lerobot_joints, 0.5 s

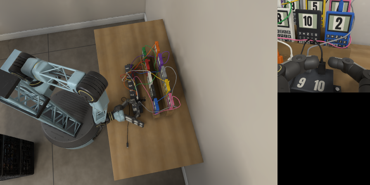R joints 89 66 -10 122 -45 -101 90, 175 -656 78, 67 -75 -1, -75 -67 1, 16, tips 0 -21 158, 30 125 157, 0 18 160, -30 125 157. Torso joints 515. Base. Camera -185 -818 1420, 32 14 -94, 39 -92 0
{"j1.pos": 89.2, "j2.pos": 65.9, "j3.pos": -9.6, "j4.pos": 122.2, "j5.pos": -45.5, "j6.pos": -100.9, "j7.pos": 89.8, "grip.pos": 11, "thumb_x.pos": 0.0, "thumb_y.pos": -21.0, "thumb_z.pos": 157.7, "index_x.pos": 30.3, "index_y.pos": 124.8, "index_z.pos": 156.9, "middle_x.pos": 0.0, "middle_y.pos": 18.3, "middle_z.pos": 160.0, "ring_x.pos": -30.3, "ring_y.pos": 125.1, "ring_z.pos": 156.7, "t1.pos": 514.6, "forward.pos": 0.0, "left.pos": 0.0, "turn_left.pos": 0.0}

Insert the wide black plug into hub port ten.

{"j1.pos": 88.7, "j2.pos": 65.6, "j3.pos": -9.3, "j4.pos": 121.6, "j5.pos": -44.8, "j6.pos": -99.5, "j7.pos": 90.2, "grip.pos": 10, "thumb_x.pos": 0.0, "thumb_y.pos": -21.5, "thumb_z.pos": 158.1, "index_x.pos": 30.3, "index_y.pos": 124.8, "index_z.pos": 157.0, "middle_x.pos": 0.0, "middle_y.pos": 18.2, "middle_z.pos": 160.1, "ring_x.pos": -30.3, "ring_y.pos": 124.7, "ring_z.pos": 157.1, "t1.pos": 514.6, "forward.pos": 0.3, "left.pos": 0.0, "turn_left.pos": 0.0}
